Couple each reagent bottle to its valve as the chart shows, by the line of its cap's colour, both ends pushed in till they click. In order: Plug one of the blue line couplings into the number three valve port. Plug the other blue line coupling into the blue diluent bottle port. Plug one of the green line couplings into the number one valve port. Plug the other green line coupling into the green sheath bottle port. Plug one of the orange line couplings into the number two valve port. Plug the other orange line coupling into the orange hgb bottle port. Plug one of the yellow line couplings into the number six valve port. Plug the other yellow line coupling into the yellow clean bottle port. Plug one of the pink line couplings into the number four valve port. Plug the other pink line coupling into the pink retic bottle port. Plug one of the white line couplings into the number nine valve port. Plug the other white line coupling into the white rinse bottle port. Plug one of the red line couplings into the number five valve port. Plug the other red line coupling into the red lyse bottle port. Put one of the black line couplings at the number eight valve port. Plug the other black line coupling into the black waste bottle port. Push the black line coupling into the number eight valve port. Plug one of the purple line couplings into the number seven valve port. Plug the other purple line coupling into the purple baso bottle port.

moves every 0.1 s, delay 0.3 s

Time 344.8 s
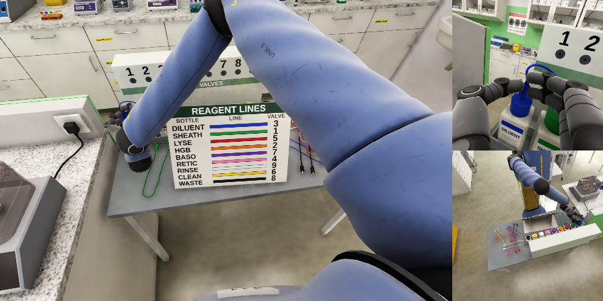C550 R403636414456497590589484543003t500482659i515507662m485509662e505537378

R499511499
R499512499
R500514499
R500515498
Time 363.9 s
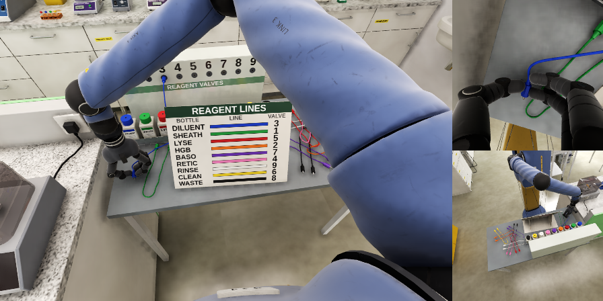C550 R414671365500600500588500548006t500484658i515512660m485513661e506527376

R499487502501500501500
R498482506502499502500
R495478514504497505500
R492477524508495509500
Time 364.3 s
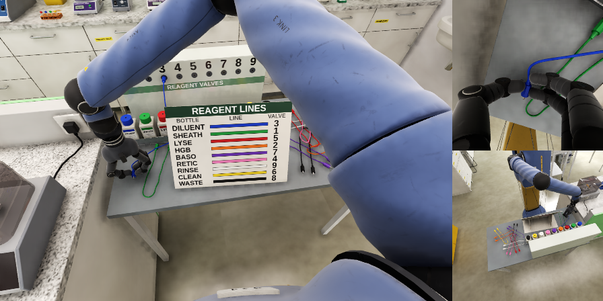C550 R414670365500600500588500548006t500484658i515512660m485513661e506526376

R492477532512493513500t500509496i500492496e525482504
R493476536516491515500
R495474536520491517500t500510495i500491495m500490495
R500474532523491518500t500511494i500490495m500489494
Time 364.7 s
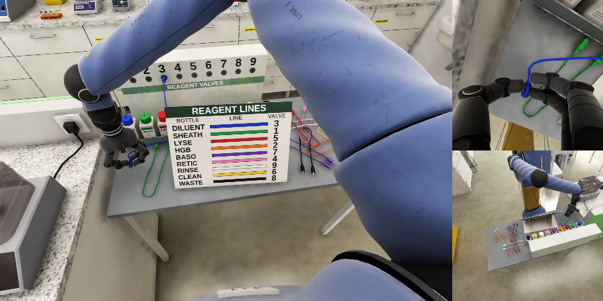C550 R412661372492599507585503552006t500484658i515512660m485513661e512520377

R504473527525492518500t500512494
R506472523526493518500
R505472521527496518500
R502473518527500517500e527521510
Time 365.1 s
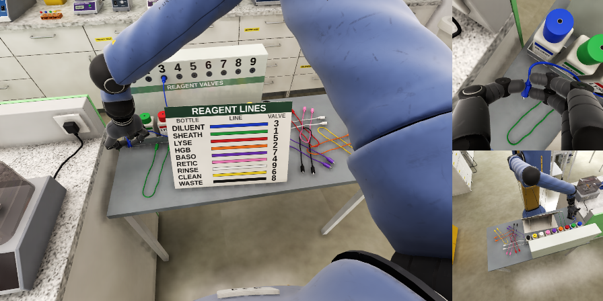C550 R410649391464586535575504566005t500484658i515512660m485513661e530511379

R498475516526506515500e512534511
R494477515525510513500e492536508
R490482510520512510500
R490487505515512507500
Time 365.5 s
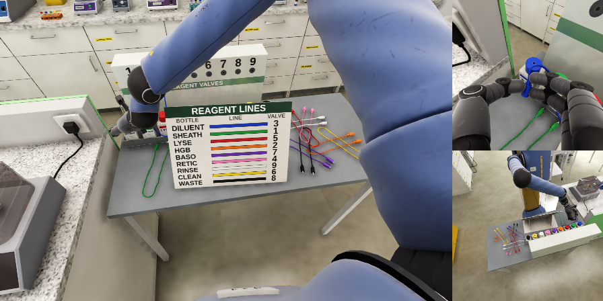C550 R411636401445555563573495568005t500485658i515512660m485513661e540518383

R490489504513511505500e485558507
R490491505512511505500e484564503
R488494507514512505500e480569499
R487499508515512504500e476561495
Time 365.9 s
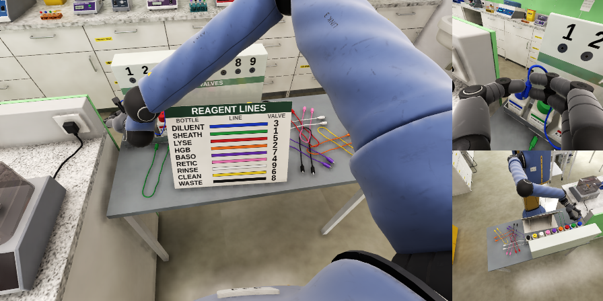C550 R408628406451532581583488555005t500485658i515512660m485513661e536532385

R489506508514508504500e468522493
R492510507512504504500e464490493
R495507505509501503500e470483493
R498505503505500502500t500510495m500490495e481488495
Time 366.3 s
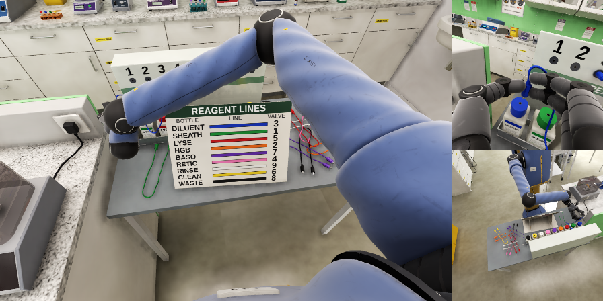C550 R404626410464514592591485538005t500485658i515512660m485513661e530561385

R499503501t500509495i500491495m500491495e490494498
Rt500508496i500492496m500491496e496498500
hold
hold
